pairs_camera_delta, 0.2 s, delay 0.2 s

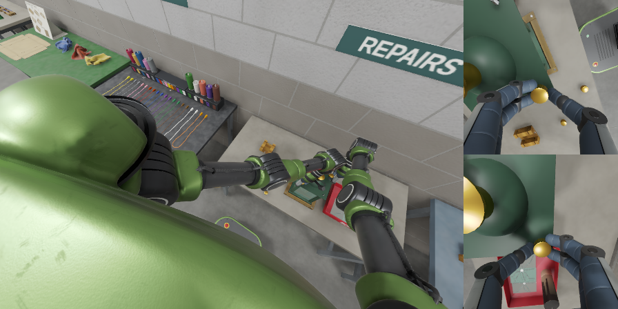R 559 119 866, 4 42 91, 47 -81 35, 14, tips 0 -16 144, 12 15 145, -12 15 145. L 388 153 848, 8 45 89, -89 44 -14, 14, tips 0 16 145, 12 -14 145, -12 -15 145. Base. Camera 1018, 0 -48 -88

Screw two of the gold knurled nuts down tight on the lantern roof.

R: position x=+1 y=-1 z=+2 rotation rx=+0.2 ry=+30.4 rz=+56.8 grip=-14 thumb thumb_x=+0 thumb_y=+12 thumb_z=-5 index index_x=+0 index_y=-8 index_z=-3 middle middle_x=+0 middle_y=-13 middle_z=-5 | L: position x=-1 y=-1 z=+2 rotation rx=+0.4 ry=+30.1 rz=+56.3 grip=-14 thumb thumb_x=+0 thumb_y=-14 thumb_z=-5 index index_x=+0 index_y=+8 index_z=-3 middle middle_x=+0 middle_y=+10 middle_z=-3
